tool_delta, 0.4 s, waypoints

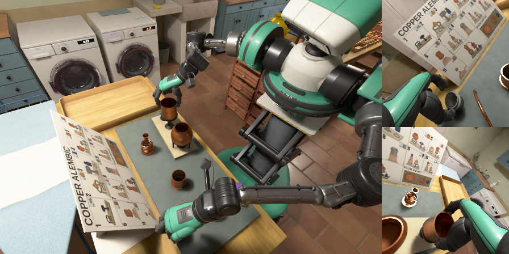R -64 529 621, -1 100 2, -100 -1 5, 60, tips 15 9 125, 24 84 125, 6 85 125, -10 43 56, -22 41 51. L -6 607 178, 0 100 1, 98 0 20, 54, tips 15 -12 125, 24 -81 125, 6 -81 125, -10 -40 66, -21 -39 59. Camera 694, 4 73 68, 100 -5 0

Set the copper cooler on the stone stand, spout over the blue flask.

R500499503500500500507t500496500i500504500m500504500r500500500l501499501 L500500500500500500501t500500500i500500500m500499500r500500501l500500500
